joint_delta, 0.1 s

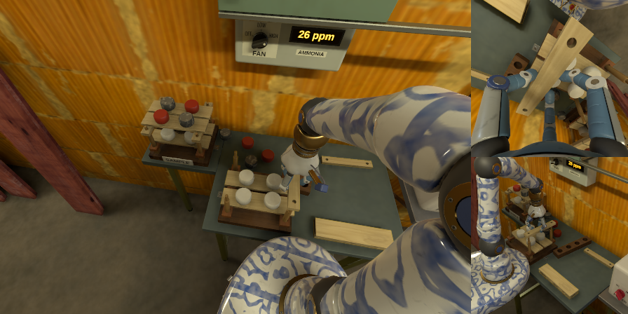R joints -12 2 9 130 0 48 -77, 352 113 999, 0 0 -100, -14 99 0, 38, tips 0 -30 146, 22 13 145, -21 13 145. Torso joints 543. Base. Head 18 55. Camera 9 173 1556, 55 17 -82, 30 -95 0

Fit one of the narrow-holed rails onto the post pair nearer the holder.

R499494501512500484502485t500506499i500496500m499496499 B500500500
